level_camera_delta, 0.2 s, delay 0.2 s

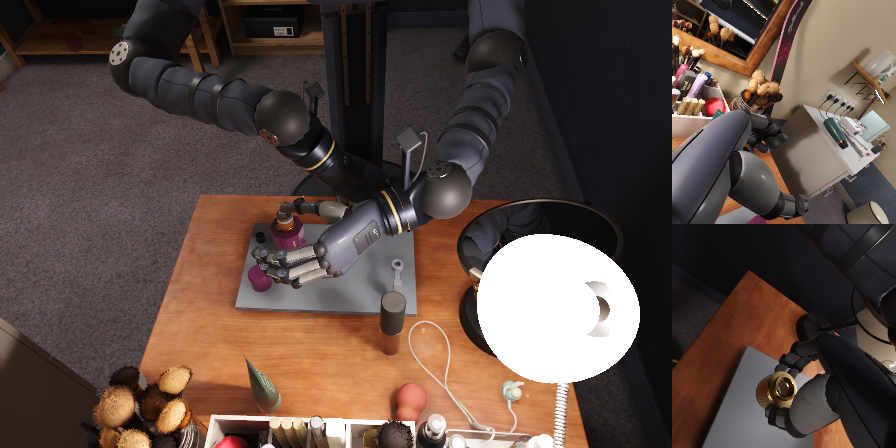R 14 574 483, 1 100 0, 98 -1 -19, 35, tips 15 22 124, 24 72 125, 6 72 125, -10 43 56, -22 42 51. L -103 464 363, -92 22 32, 33 0 94, 68, tips 15 -5 125, 21 -89 125, 4 -88 125, -12 -89 122, -27 -89 109. Camera 674, -4 78 62, 100 5 0

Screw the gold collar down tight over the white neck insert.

R476480510500465501485t501516497i499492499m500491498r500500500l500500500 L500500500500500500499t500500500i500500501m500500500r500500500l500499500
